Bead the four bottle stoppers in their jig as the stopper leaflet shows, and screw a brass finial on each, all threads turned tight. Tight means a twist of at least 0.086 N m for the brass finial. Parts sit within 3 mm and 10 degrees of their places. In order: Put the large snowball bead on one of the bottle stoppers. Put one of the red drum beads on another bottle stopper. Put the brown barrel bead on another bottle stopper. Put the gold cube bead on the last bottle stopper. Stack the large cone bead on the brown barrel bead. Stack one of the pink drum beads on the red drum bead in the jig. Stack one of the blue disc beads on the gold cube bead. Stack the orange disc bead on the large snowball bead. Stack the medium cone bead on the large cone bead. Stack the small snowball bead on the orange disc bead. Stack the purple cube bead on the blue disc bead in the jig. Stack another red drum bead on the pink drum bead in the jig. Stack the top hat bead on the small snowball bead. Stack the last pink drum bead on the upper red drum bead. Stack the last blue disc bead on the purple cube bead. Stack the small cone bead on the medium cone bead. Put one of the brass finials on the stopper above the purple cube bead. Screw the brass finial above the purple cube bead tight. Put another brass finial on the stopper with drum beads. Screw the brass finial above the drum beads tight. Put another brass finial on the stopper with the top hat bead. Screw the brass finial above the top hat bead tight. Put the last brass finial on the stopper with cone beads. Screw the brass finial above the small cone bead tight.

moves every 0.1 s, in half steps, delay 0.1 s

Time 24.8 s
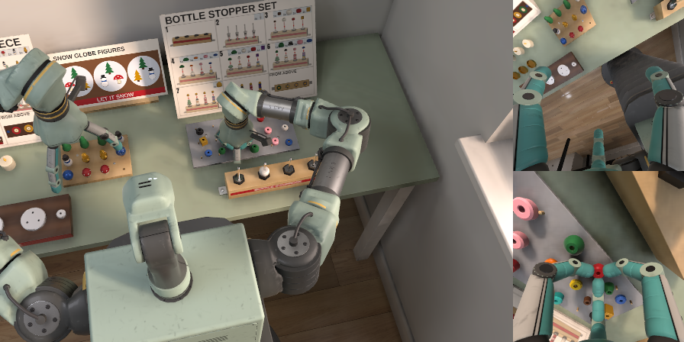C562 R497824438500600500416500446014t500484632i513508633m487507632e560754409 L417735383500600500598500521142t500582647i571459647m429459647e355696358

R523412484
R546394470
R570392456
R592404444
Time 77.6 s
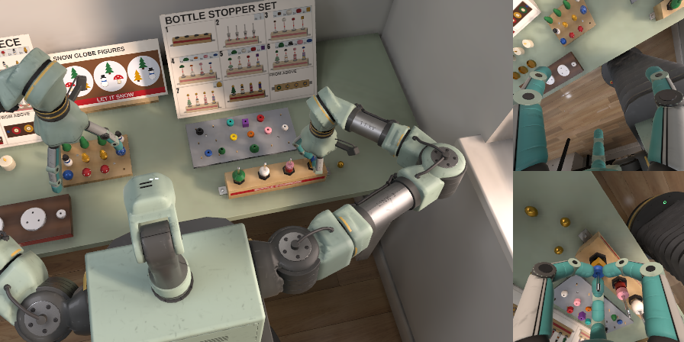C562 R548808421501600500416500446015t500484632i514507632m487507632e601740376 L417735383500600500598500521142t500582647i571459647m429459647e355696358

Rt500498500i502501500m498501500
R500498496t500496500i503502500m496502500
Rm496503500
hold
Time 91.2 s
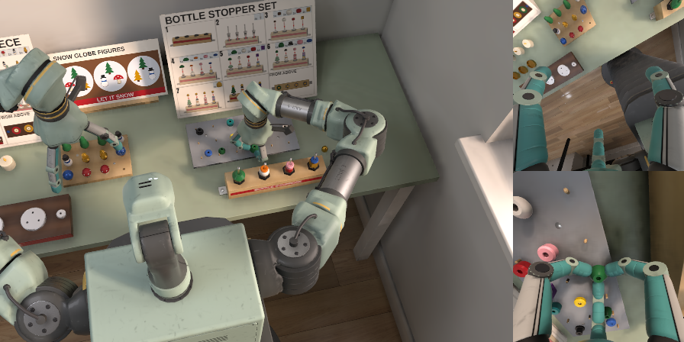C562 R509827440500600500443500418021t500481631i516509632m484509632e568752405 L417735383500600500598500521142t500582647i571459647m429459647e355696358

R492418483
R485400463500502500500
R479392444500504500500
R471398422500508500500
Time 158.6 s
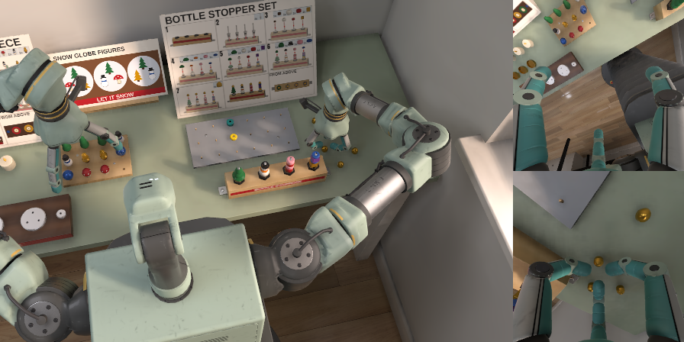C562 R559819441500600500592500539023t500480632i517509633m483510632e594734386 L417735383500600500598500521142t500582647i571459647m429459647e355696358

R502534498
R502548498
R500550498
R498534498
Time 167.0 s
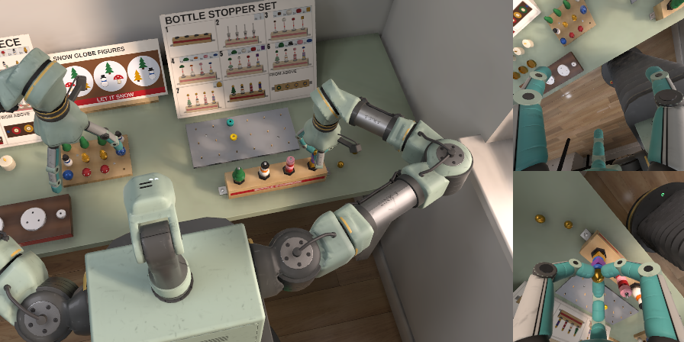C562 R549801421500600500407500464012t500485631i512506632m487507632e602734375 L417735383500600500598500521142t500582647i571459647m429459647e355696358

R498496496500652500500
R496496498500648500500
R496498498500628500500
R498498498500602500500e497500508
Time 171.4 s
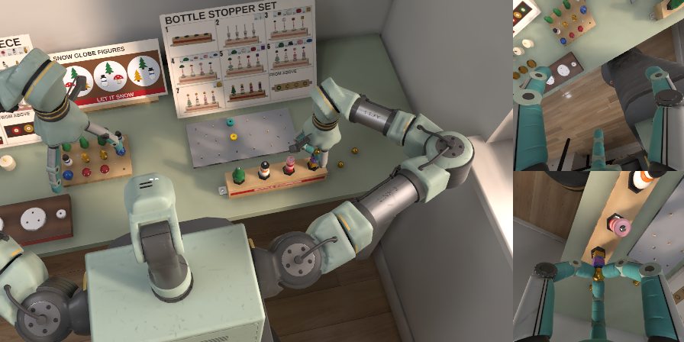C562 R548800422500600499485501599013t500485632i513507632m487507632e601728376 L417735383500600500598500521142t500582647i571459647m429459647e355696358

Rt500504498i494497497m506497497
hold
Rm506497496
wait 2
R498496496500546500500e496494504
R498496496500594500500
R498496496500632500500
R500496498500646500500i493496495m507496495
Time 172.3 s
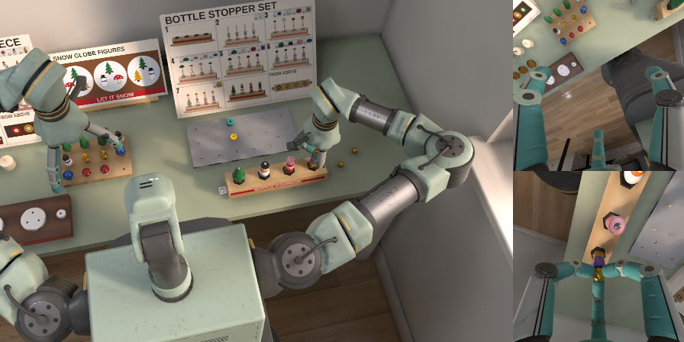C562 R548800422500600499504501600013t500485632i513507632m487507632e601728376 L417735383500600500598500521142t500582647i571459647m429459647e355696358

R500496498500650500500t500505497i492496495m508495495
R500496498500652500500t500506496i491496494m508495494
R498496498500652500500
R498496496500652500500
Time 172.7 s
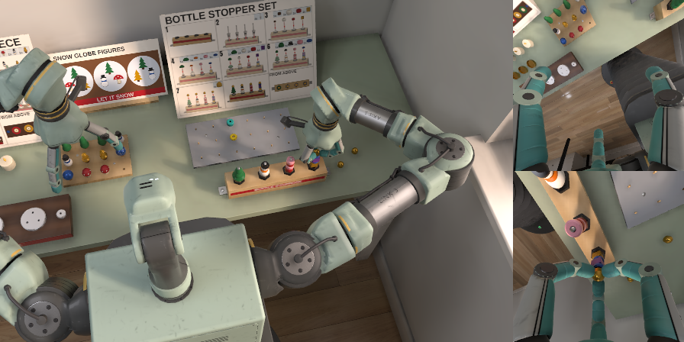C562 R548800422499600500576501565013t500485632i513507632m487507632e601730376 L417735383500600500598500521142t500582647i571459647m429459647e355696358

R498496498500652498500e498504504
R498496496500652498500
R498496498500652500500
R498496498500652500500
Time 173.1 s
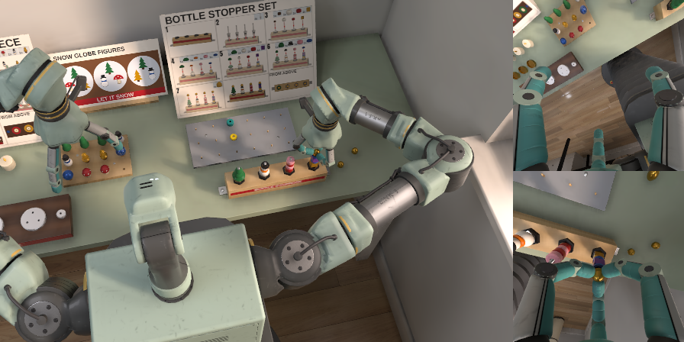C562 R548800422500600500599500487013t500486632i513507632m487507632e601731376 L417735383500600500598500521142t500582647i571459647m429459647e355696358

R500496498500652500500
R500496498500652500500
R500496496500652500500
R498496496500652500500e498504502
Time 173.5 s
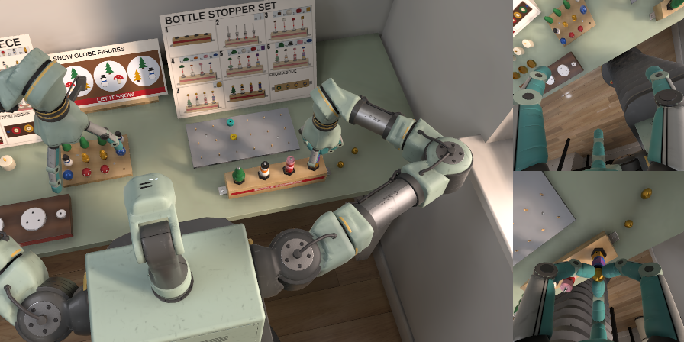C562 R548800422499600500547500412013t500486632i512507632m487507632e602734375 L417735383500600500598500521142t500582647i571459647m429459647e355696358

R498496496500652500500
R498496498500652500500
R498496498500652500500
R498496498500652500500
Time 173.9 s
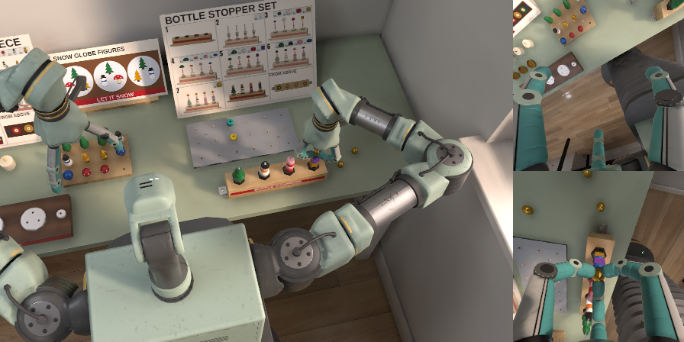C562 R548800421499600500475500403013t500486632i512507632m487507632e602734375 L417735383500600500598500521142t500582647i571459647m429459647e355696358

R498496498500654500500
R498496498500652500500
R498496498500652500500e499504506
R500496498498652500500
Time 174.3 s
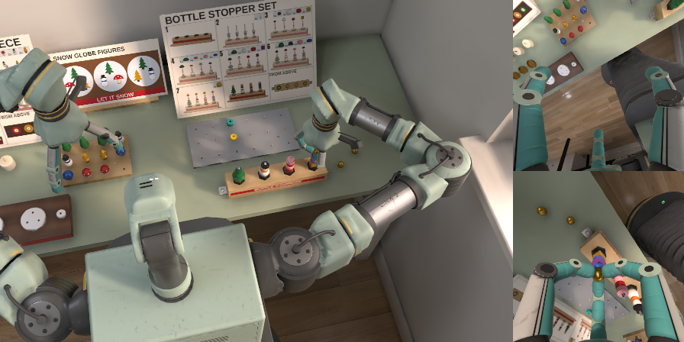C562 R548800422500600500411500455013t500486632i512507632m487507632e602736375 L417735383500600500598500521142t500582647i571459647m429459647e355696358

R500496498498652500500
R500496498500652500500m507494495
R498496496500652500500
R498496496500644500500t500504498i493497496m506496496
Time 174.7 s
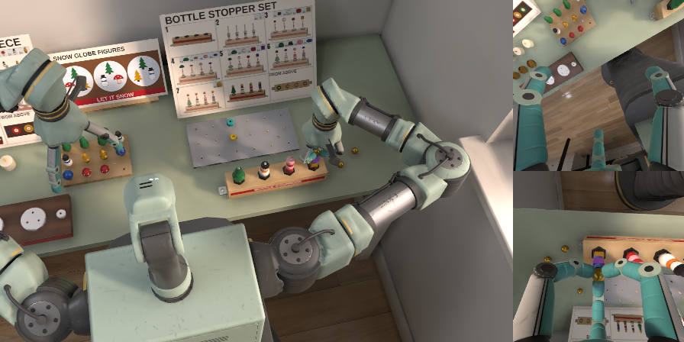C562 R548800422500600500407500536013t500486632i512507632m487507632e602737376 L417735383500600500598500521142t500582647i571459647m429459647e355696358

Rt500501499i498499499m502499499
R500496498500536500500t500499500i501500500m500501500
R498496498500462500500t500498500i502501500m499501500
R498496498500406500500t500497500i502501500m498501500
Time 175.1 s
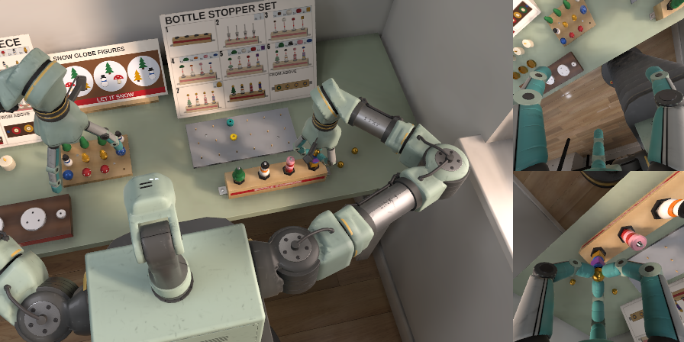C562 R548800421500600500444500583015t500484632i513507633m486507633e602739375 L417735383500600500598500521142t500582647i571459647m429459647e355696358

R498496498500370500500e499486506
R500496498500356500500
R500498498502352500500i501501500m499501500
R498498496502350500500
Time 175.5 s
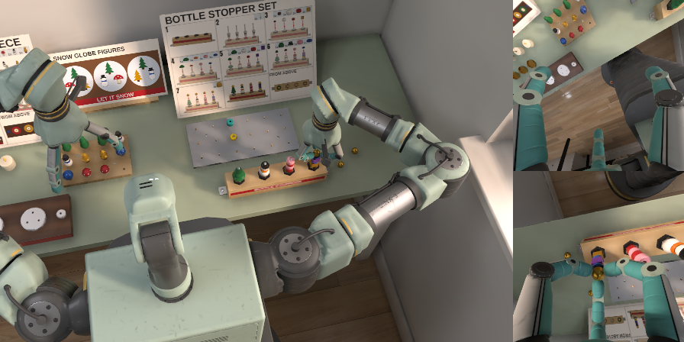C562 R548800422500600500407500538019t500482632i515508633m485508633e601737376 L417735383500600500598500521142t500582647i571459647m429459647e355696358

R498498496502350500500
R498496496500350500500
R500496498500350500500
R500496498500350500500e497486506 Le500502502
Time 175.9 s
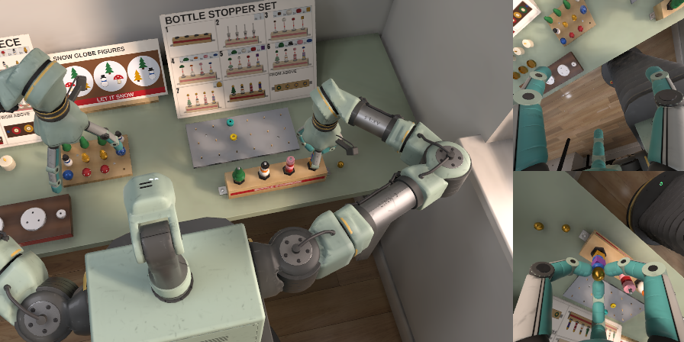C562 R548800421500600500410500457020t500481632i516509633m484509633e602736375 L417735383500600500598500521142t500582647i571459647m429459647e355696358

R500498498502350500500
R498496498502350500500
R498496498502350500500
R498496496500350500500
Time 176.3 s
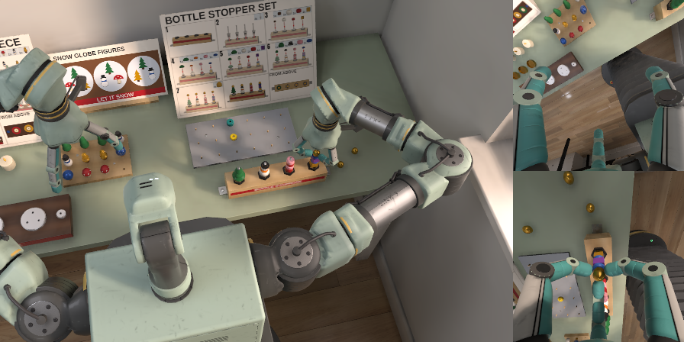C562 R548800422499600500471500404020t500481632i516509633m484509633e602734375 L417735383500600500598500521142t500582647i571459647m429459647e355696358

R498496498500350500500
R500498498500350500500
R500498498502350500500e494486505
R500496498502350500500
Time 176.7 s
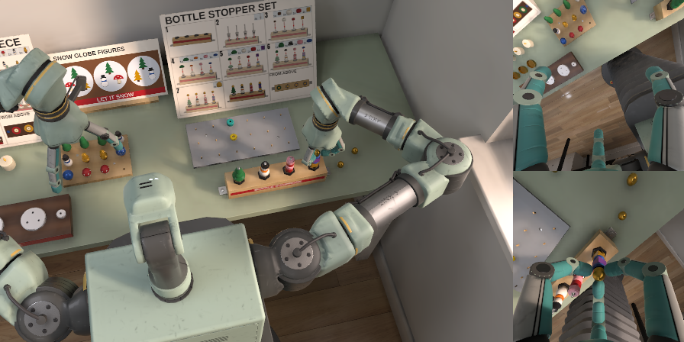C562 R548800421499600500552500414020t500481632i516509633m484509633e601733376 L417735383500600500598500521142t500582647i571459647m429459647e355697358

R498496496502350500500
R498496498500350500500
R498496496500350500500
R500498498500350500500
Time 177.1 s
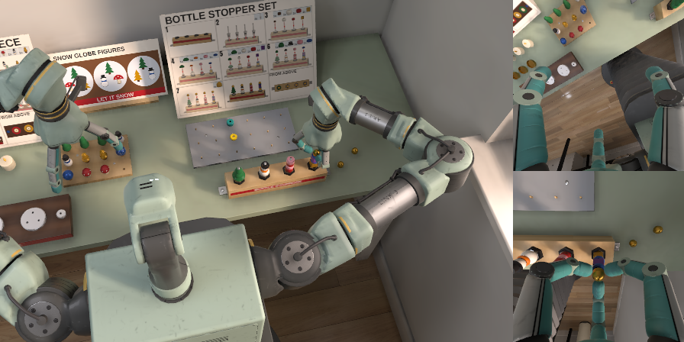C562 R548800421499600500598501481020t500481632i516509633m484509633e601731376 L417735383500600500598500521142t500582647i571459647m429459647e355697358

R500496498500350500500
R498496498500350500500e497488506
R498496498500350500500
R498498498502350500500
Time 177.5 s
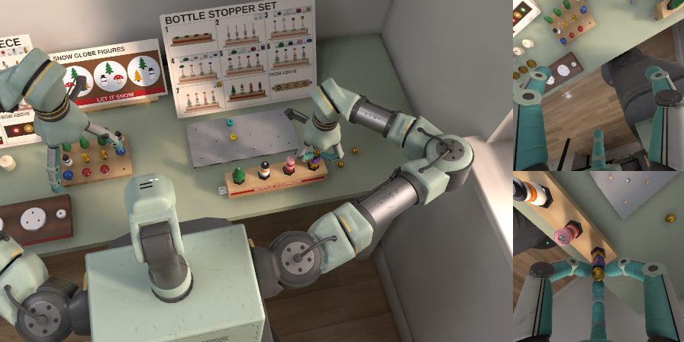C562 R548800421500600499580501560021t500481632i516509633m484509633e601730376 L417735383500600500598500521142t500582647i571459647m429459647e355697358

R498498498502350500500
R498498498500358500500t500504500i496498500m504498500e495486506
R500496498500396500500t500505500
Rt500505500i495498500m504497500
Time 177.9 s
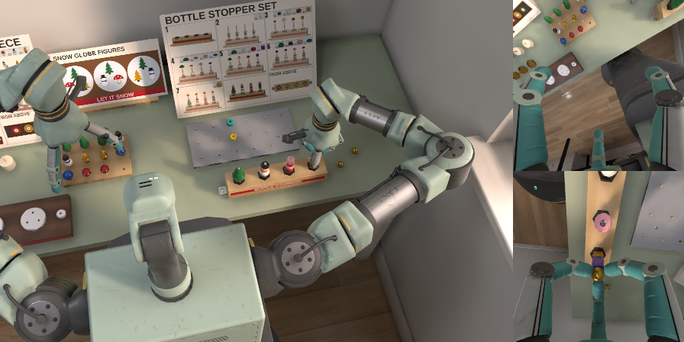C562 R548800422500600500510500599019t500482632i515509633m485509633e601728376 L417735383500600500598500521142t500582647i571459647m429459647e355696358

R500496498500478500500t500499500i499499499m501499499
Rt500502498i496497497m505497496
Rt500505496i493495494m508496494
Rt500507495i491495493m510495493
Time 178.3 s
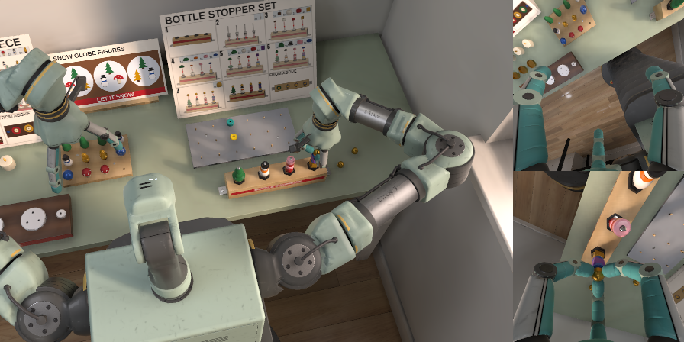C562 R548800422500600500485500599015t500484633i513507633m486507633e601727376 L417735383500600500598500521142t500582647i571459647m429459647e355697358

Rt500506496i492496494
Rt500505497i494497496m507496495
Rt500503498i495497497m506497496
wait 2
R498496496500546500500
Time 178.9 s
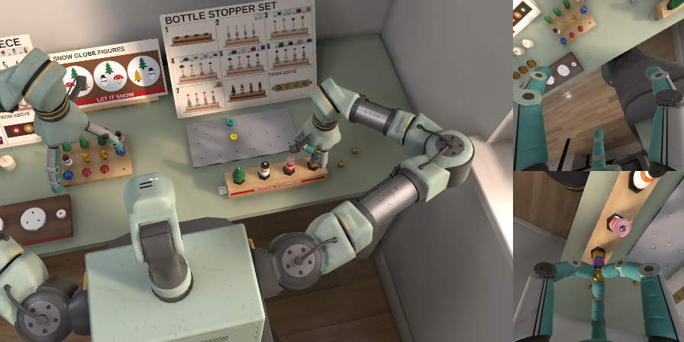C562 R548800422500600499485500599013t500485632i512507632m487507632e601727376 L417735383500600500598500521142t500582647i571459647m429459647e355697358

R498496496500594500500
R498496496500632500500
R500496498500646500500t500505497i494497496m506496496
R500496498500650500500i493497495m507495495
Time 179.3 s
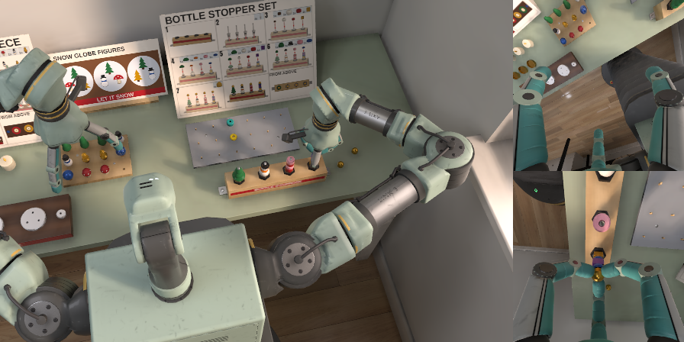C562 R548800421500600500533501594013t500485632i512506632m487508632e601729376 L417735383500600500598500521142t500582647i571459647m429459647e355697358

R500496498500652500500t500506497i492496495m508494495e496504504
R498496498500652500500
R498496498500652500500
R498496498500652500500i492497495
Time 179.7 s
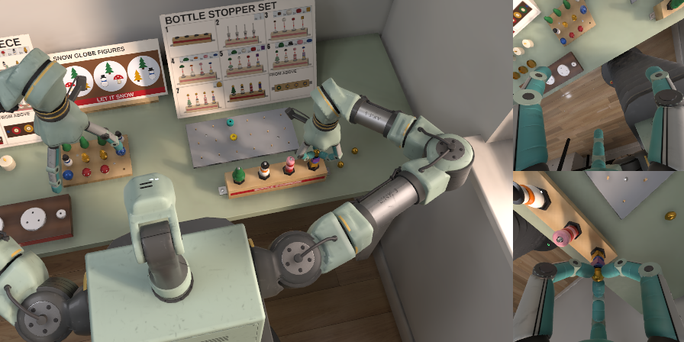C562 R548800422499600500592501539013t500485632i512506632m488507632e601730376 L417735383500600500598500521142t500582647i571459647m429459647e355697358

R498496496500652500500
R498496496500652500500
R498496496500652500500
R500496498500652500500
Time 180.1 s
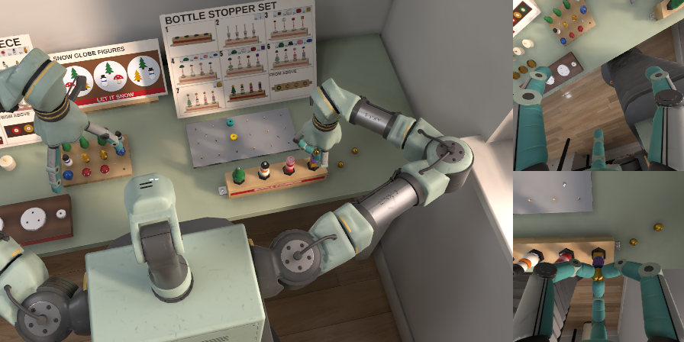C562 R548800422499600500590501457013t500485632i512507632m487507632e601732376 L417735383500600500598500521142t500582647i571459647m429459647e355697358

R500496498500652500500e496504504
R500496498500652500500
R498496498500652500500
R498496496500652500500
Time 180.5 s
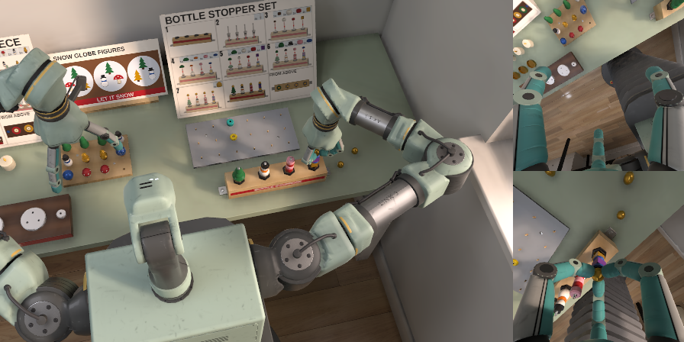C562 R548800422499600500528501404013t500485632i512507632m487507632e602733375 L417735383500600500598500521142t500582647i571459647m429459647e355697358

R498496496498652500500
R498496498498652500500
R498496498500652500500
R498496498500652498500
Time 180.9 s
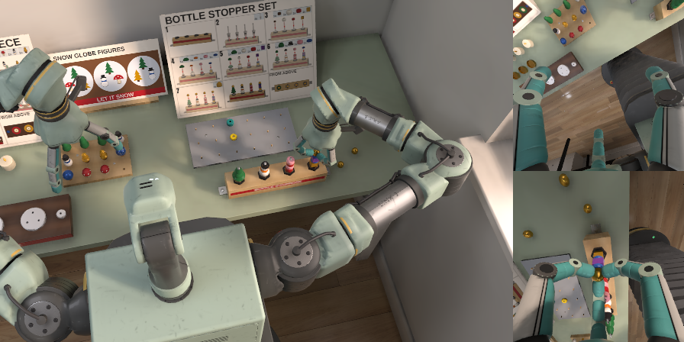C562 R548800421499600500446500416013t500485632i512507632m487507632e602735375 L417735383500600500598500521142t500582647i571459647m429459647e355697358

R498496498500652498500e497504508
R500496498500652500500
R500496498500652500500
R500498498500652500500
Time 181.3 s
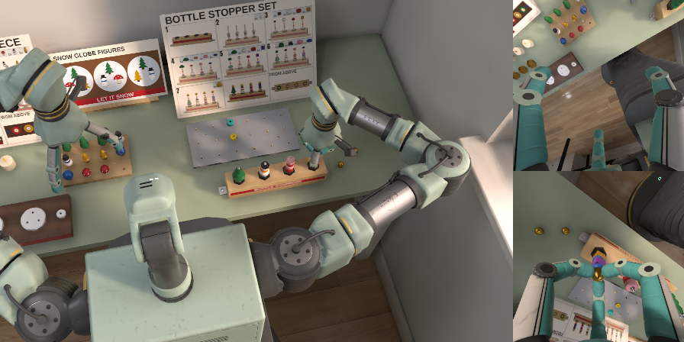C562 R548800422500600500401500484013t500485632i512507632m487507632e601736376 L417735383500600500598500521142t500582647i571459647m429459647e355696358

R498496496500652500500
R498496496500652500500
R498496496500644500500t500504497i494497496m505495496
R498498498500598500500t500502499i498499499m502498499
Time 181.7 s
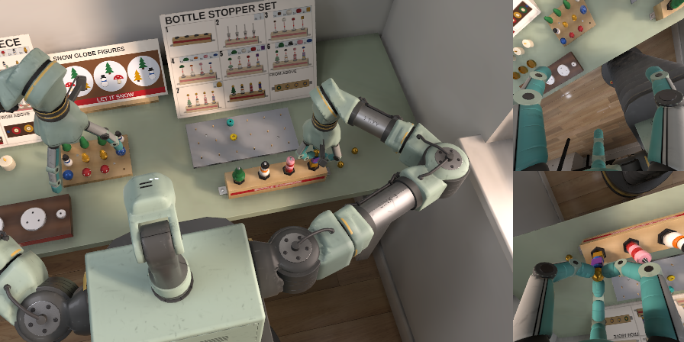C562 R548800421500600500422500563013t500485632i512507632m487507632e601738376 L417735383500600500598500521142t500582647i571459647m429459647e355697358

R500496498500536500500t500499500i501500500m500501500
R500496498500462500500t500498500i502501500m499501500e500488504
R500496498500404500500t500497500i502502500m498501500
R498496498500370500500
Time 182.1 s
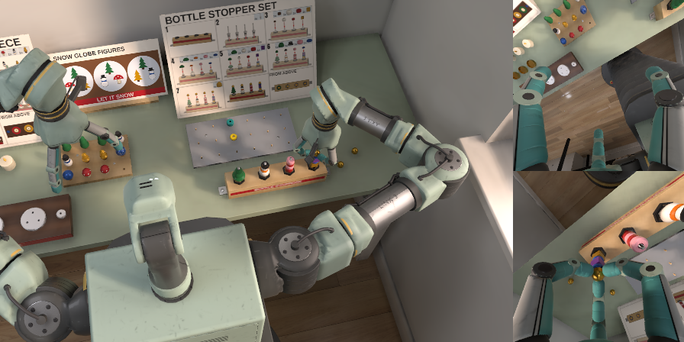C562 R548800421500600500435500576017t500483632i514507633m486508633e601739376 L417735383500600500598500521142t500582647i571459647m429459647e355697358

R498498498500356500500
R498498496500352500500
R498498498500350500500i501500500m499501500
R500496496502350500500
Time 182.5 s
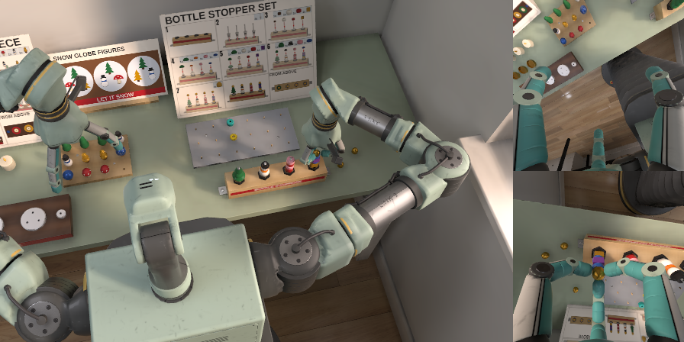C562 R548800422500600500400500507020t500481632i515509633m485509633e601737376 L417735383500600500598500521142t500582647i571459647m429459647e355697358

R500496498502350500500
R500496498502350500500i500501500
R498498496500350500500i500501500e496486504 Le500500502
R498496498500350500500
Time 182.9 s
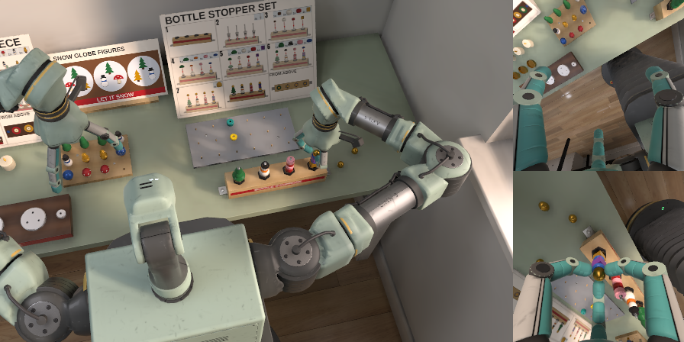C562 R548800422500600500428500431021t500481632i516509633m484510633e602736375 L417735383500600500598500521142t500582647i571459647m429459647e355697358

R498496498500350500500
R498496498500350500500
R500498496500350500500
R500496498502350500500
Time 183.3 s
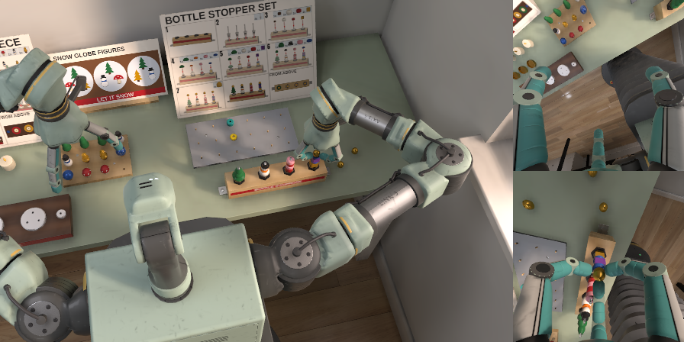C562 R548800422500600500502500400021t500481632i516509633m484510633e601734376 L417735383500600500598500521142t500582647i571459647m429459647e355696358

R500498498502350500500
R498496498502350500500e496488504
R498496496500350500500
R498496496500350500500
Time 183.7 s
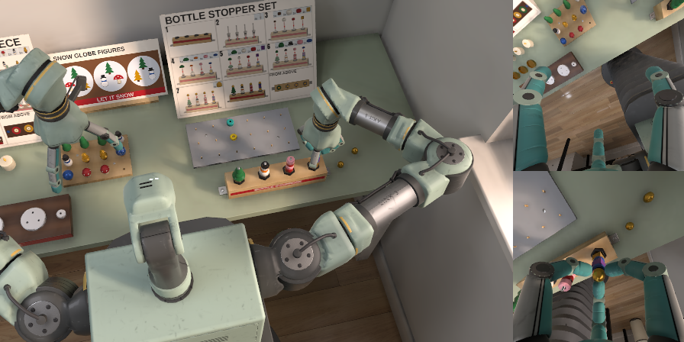C562 R548800422499600500576501435021t500481632i516509633m484510633e602733375 L417735383500600500598500521142t500582647i571459647m429459647e355696358

R498498498500350500500
R500498498500350500500
R500498498500350500500
R500496498500350500500e496484504
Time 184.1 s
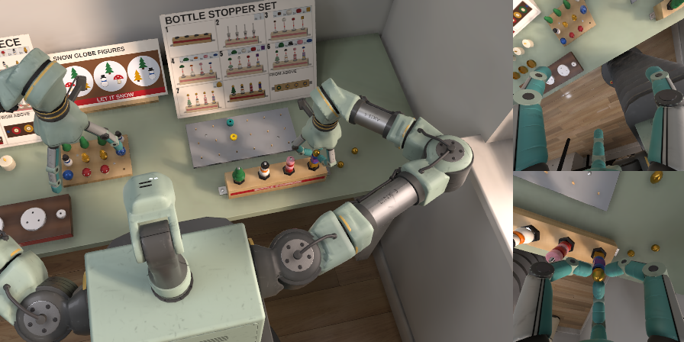C562 R548800421500600500599501512021t500481632i516509633m484510633e601731376 L417735383500600500598500521142t500582647i571459647m429459647e355696358

R498496498500350500500
R498496498502350500500
R498496498502350500500
R498496496500350500500
